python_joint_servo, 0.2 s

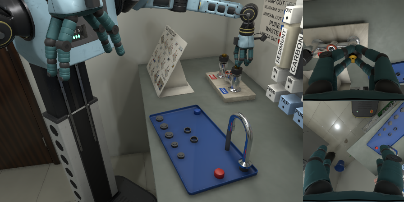R joints -22 134 46 119 -47 83 143, 365 -189 445, 0 0 -100, 0 100 0, 112, tips 19 -66 131, 19 66 131, -19 66 131, -19 -66 131. L joints 33 77 -40 69 -98 81 -65, 414 589 166, -1 0 -100, 61 -79 0, 0, tips 19 10 128, 19 -4 125, -19 -13 130, -19 11 130. Torso joints 828. Base. Camera 717 -435 586, -56 66 -51, 79 61 -7
right.servo_j([-0.376, 2.345, 0.811, 2.078, -0.816, 1.455, 2.490])
right.gripper.move(0.112)
right.move_thumb(0.019, -0.066, 0.131)
right.move_index(0.019, 0.066, 0.131)
right.move_middle(-0.019, 0.066, 0.131)
right.move_ring(-0.019, -0.066, 0.131)
left.servo_j([0.579, 1.345, -0.705, 1.202, -1.706, 1.410, -1.132])
left.gripper.move(0.000)
left.move_thumb(0.019, 0.010, 0.128)
left.move_index(0.019, -0.004, 0.125)
left.move_middle(-0.019, -0.013, 0.130)
left.move_ring(-0.019, 0.011, 0.130)
torso.move(0.828)
base.move(0.000, 0.000, 0.000)

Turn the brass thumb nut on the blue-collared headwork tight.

right.servo_j([-0.380, 2.353, 0.814, 2.072, -0.813, 1.454, 2.490])
left.servo_j([0.574, 1.336, -0.722, 1.222, -1.719, 1.383, -1.512])
left.gripper.move(0.002)
left.move_thumb(0.019, 0.008, 0.128)
left.move_index(0.019, -0.003, 0.125)
left.move_middle(-0.019, 0.002, 0.124)
left.move_ring(-0.019, -0.003, 0.125)
